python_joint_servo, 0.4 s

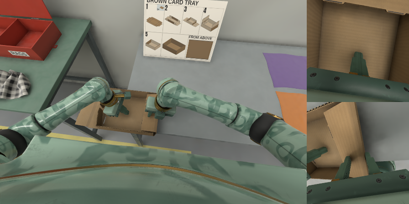R joints 44 16 -75 105 78 -103 111, 326 27 849, -1 23 -97, 0 -97 -23, 38. L joints 16 39 -40 108 79 -91 -28, 345 171 797, -1 -35 -94, -100 9 -3, 0. Torso joints 383. Base. Head 7 63. Camera 112 8 1400, 45 5 -89, 12 -99 0
right.servo_j([0.773, 0.274, -1.315, 1.825, 1.358, -1.803, 1.933])
right.gripper.move(0.038)
left.servo_j([0.276, 0.677, -0.697, 1.881, 1.381, -1.596, -0.496])
left.gripper.move(0.000)
torso.move(0.383)
base.move(0.000, 0.000, 0.000)
head.move(0.120, 1.099)

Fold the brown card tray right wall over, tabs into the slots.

right.servo_j([0.772, 0.286, -1.309, 1.832, 1.364, -1.799, 1.930])
right.gripper.move(0.036)
left.servo_j([0.274, 0.667, -0.700, 1.858, 1.368, -1.583, -0.514])
